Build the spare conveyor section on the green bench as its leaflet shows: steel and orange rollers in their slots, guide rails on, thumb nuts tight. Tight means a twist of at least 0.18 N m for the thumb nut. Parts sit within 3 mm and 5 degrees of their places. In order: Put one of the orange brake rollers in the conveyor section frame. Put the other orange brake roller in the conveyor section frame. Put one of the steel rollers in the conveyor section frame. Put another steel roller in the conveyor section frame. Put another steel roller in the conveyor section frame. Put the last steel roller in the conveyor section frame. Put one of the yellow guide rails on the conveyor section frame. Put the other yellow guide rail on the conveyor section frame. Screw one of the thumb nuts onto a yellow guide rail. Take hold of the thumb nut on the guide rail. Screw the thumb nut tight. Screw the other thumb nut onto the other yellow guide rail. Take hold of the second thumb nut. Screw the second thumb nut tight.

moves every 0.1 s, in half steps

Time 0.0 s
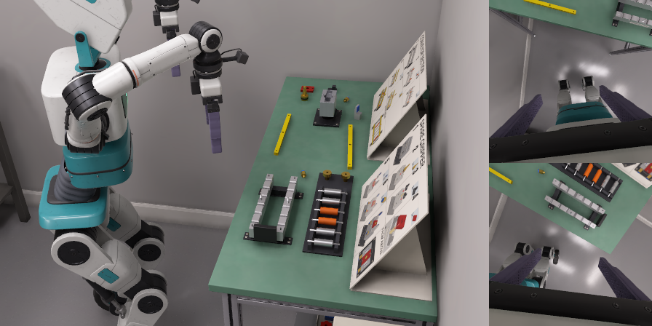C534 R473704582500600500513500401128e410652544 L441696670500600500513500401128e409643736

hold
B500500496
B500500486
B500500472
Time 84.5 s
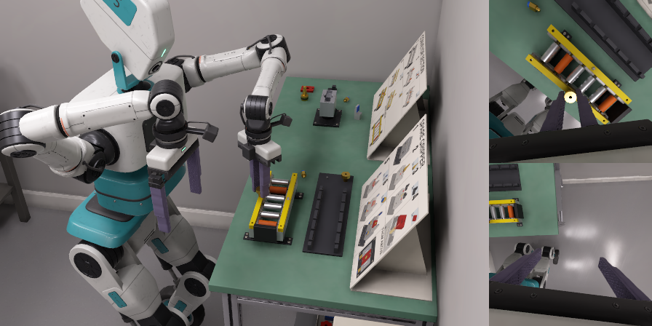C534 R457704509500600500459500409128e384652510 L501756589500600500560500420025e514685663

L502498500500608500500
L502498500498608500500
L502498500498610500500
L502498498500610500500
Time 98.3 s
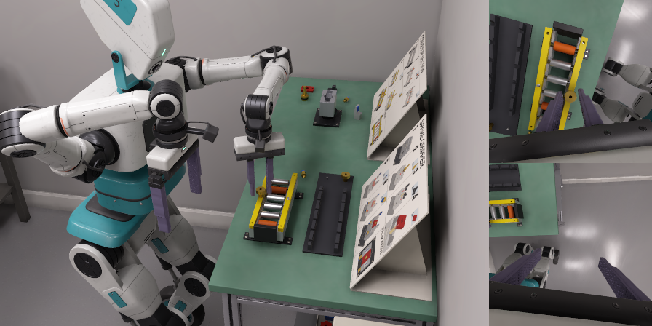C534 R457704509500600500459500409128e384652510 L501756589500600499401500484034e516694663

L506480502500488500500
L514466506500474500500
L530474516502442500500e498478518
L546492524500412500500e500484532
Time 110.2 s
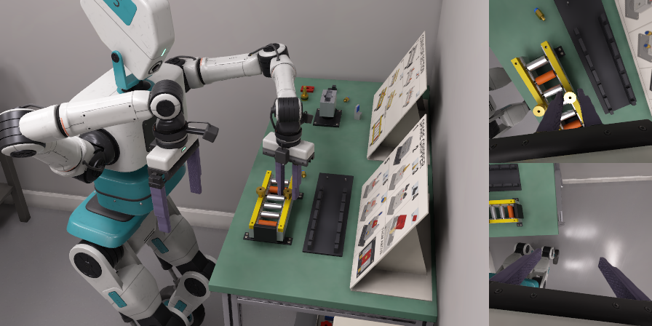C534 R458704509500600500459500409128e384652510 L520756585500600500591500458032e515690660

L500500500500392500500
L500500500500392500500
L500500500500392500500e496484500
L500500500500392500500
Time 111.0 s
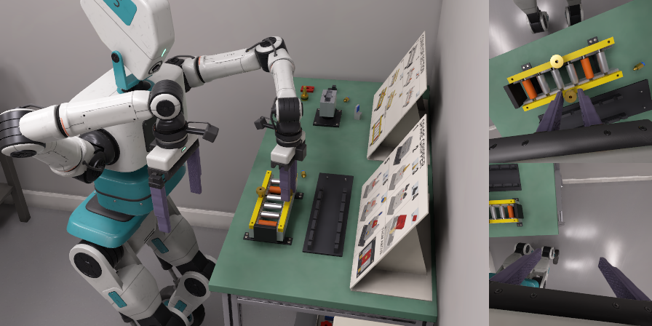C534 R458704509500600500459500409128e384652510 L520756585500600500533500594032e514685659

L500500500500390500500e492478498
L500500500500390500500
L500498500500392500468
L500500500500392500500
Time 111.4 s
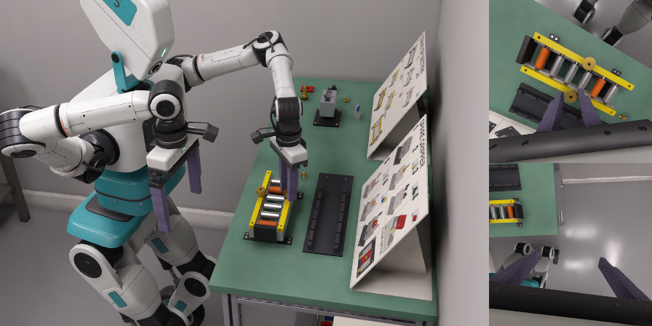C534 R457704509500600500459500409128e384652510 L520756585500600500461500592032e512680659

L500500500500406500500
L500500500500484500500
L500500498500566500500
L500500498500602500500
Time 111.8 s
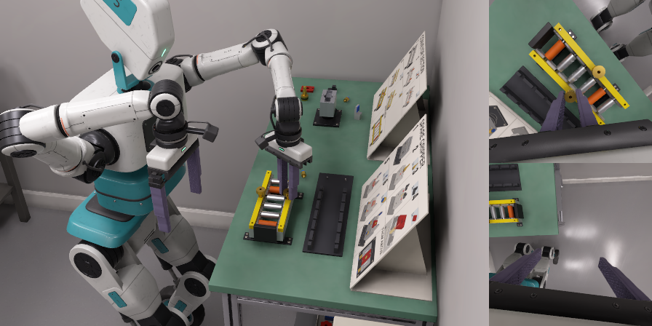C534 R457704509500600500459500409128e384652510 L520756585500600500440500580024e512680659

L500500498500610500500
L500500498500610500500
L500500498500610502500
L500500500500610502500
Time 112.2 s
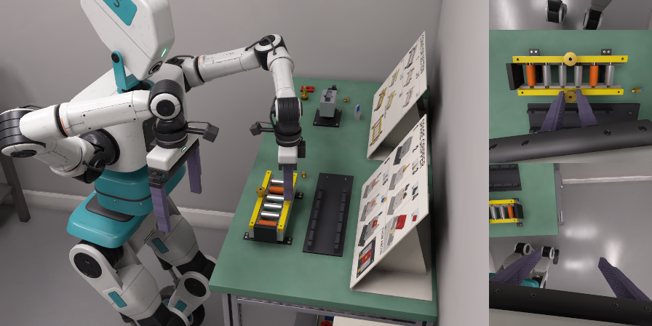C534 R458704509500600500459500409128e384652510 L520756585500600500519500598024e513684659

L500500500500608500500e504512502
L500500500500608500500
L500500500500610502500
L500500500500610502500
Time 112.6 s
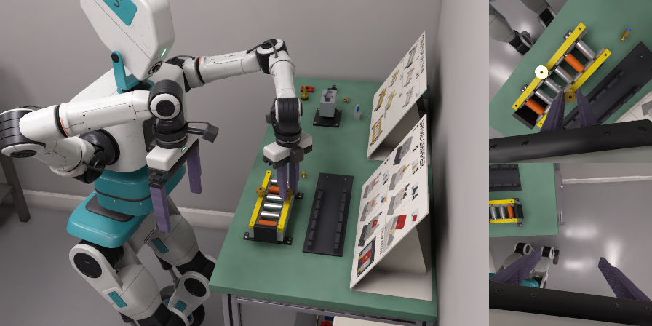C534 R457704509500600500459500409128e384652510 L520756585500600500586500551024e514687659

L500498500498608500500
L500498500498608502500e502506504
L500498500500610502500
L502498500500610500500
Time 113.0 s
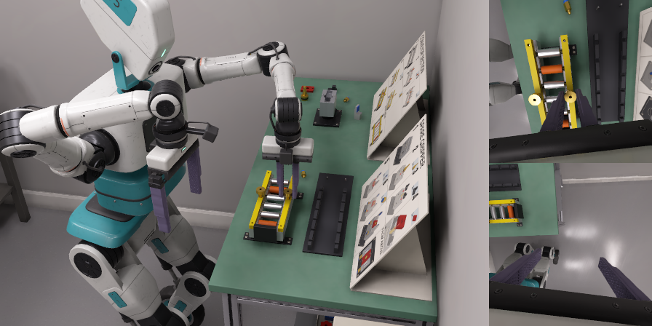C534 R457704509500600500459500409128e384652510 L519756585500600500596500471024e515690660

L502498500500608500500
L502498500500608500500
L502498500500610500500
L502498500500610500500
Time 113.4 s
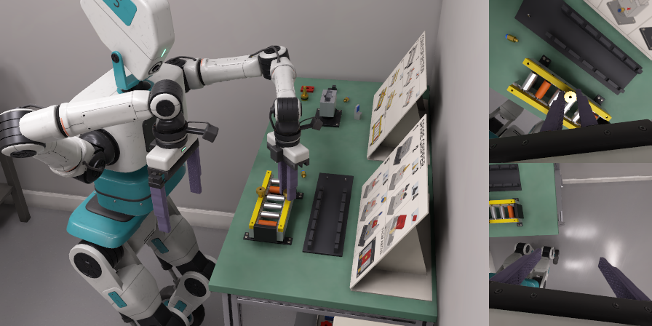C534 R457704509500600500459500409128e384652510 L519756585500600500542500409024e516692660

L502498500500608500500
L502498500500608500500
L504498500500610500500e500500500
L504498498500610500500
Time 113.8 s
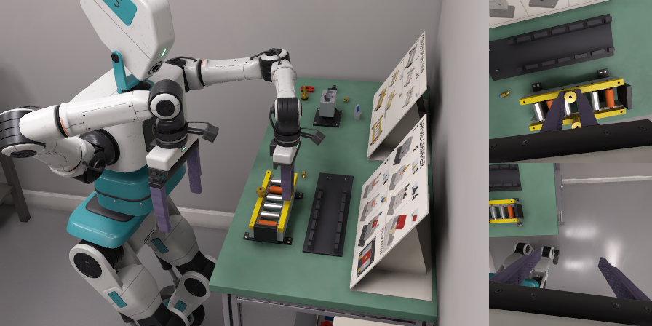C534 R457704509500600500459500409128e384652510 L519756585500600500461500408024e516694660

L502498498500608500510
L502498498498608500508
L502498498498602500500
L502498498500562500500
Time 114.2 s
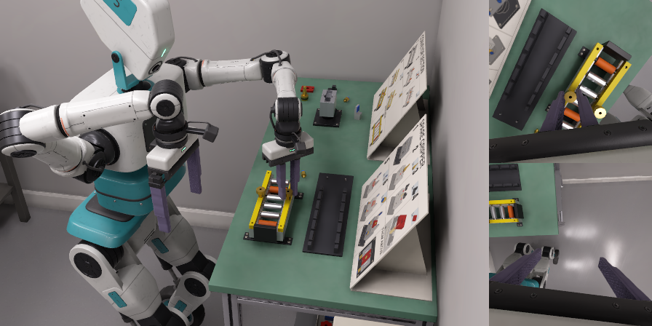C534 R457704509500600500459500409128e384652510 L520756585500600500406500465034e516696660

L500500500500522500500
hold
hold
hold
hold
